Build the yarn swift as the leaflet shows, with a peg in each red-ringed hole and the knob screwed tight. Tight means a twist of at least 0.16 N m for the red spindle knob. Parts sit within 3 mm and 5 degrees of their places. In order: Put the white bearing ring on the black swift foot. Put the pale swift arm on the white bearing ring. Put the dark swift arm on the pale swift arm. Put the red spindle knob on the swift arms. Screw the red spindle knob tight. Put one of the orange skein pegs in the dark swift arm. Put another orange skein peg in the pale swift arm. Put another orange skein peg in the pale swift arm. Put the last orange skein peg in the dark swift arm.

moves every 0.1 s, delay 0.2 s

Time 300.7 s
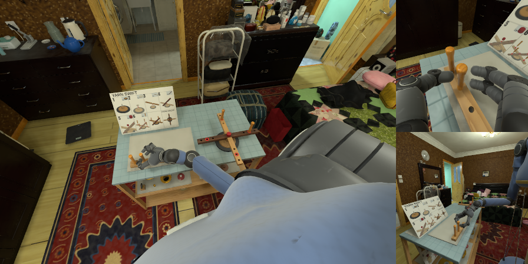C553 R413712366418550528532500595032t500472659i515526661m485527660e576688281 E466552

hold
Rt500503500i500495500m500495500
Rt500504500i500494500
Rm500495500
Rt500503500i500494500m500495500
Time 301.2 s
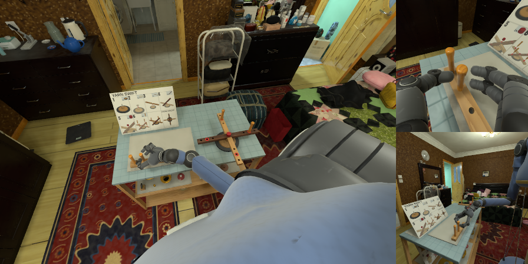C553 R413712366418550528532500595029t500474659i515525661m485525660e576688281 E466552

Rt500503500i500494500m500495500
Rt500503500i500494500m500495500
Rt500504499i500494499m500495499
Rt500499499i500499499m500495499
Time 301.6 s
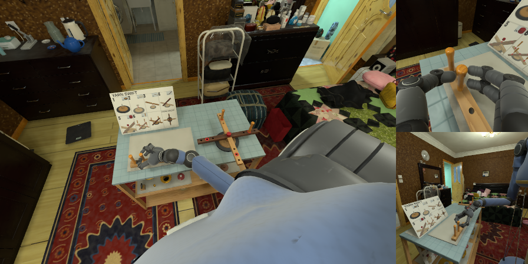C553 R413712366418550528532500595018t500477659i515518661m485519660e576688281 E466552

Rm500495500
Rm500495500
Rm500495500
Rm500498500
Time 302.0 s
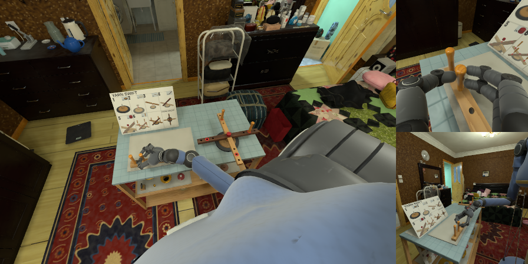C553 R413712366418550528532500595015t500477658i515516660m485513660e576688281 E466552

Rt500507498i500496498m500497498
Rt500512496i500493497m500494496
Rt500515493i500490495m500491494
Rm500489493
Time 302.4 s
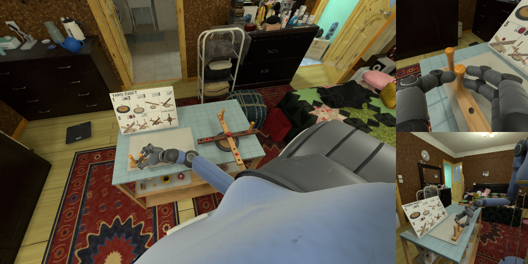C553 R413712366418550528532499595014t500478658i515515660m485512661e576688281 E466552

Rt500512494i500489495m500487493
hold
hold
R500489499
R500477499
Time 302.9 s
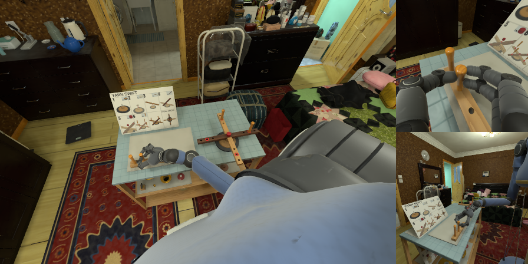C553 R413712366418550528532499595012t500480658i515515660m485513661e576688281 E466552

R503461499500501500500e504498512
R509451499
R526451500500503499500
R543462501499504498500
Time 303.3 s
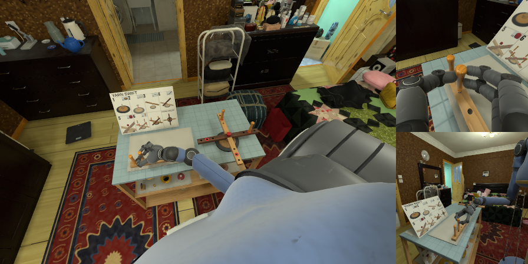C553 R414701366418550528533500595012t500480658i515515660m485513661e578687284 E466552

R556474501499505499500
R562483501499506499500
R565491501499507498500
R565495502499508498500
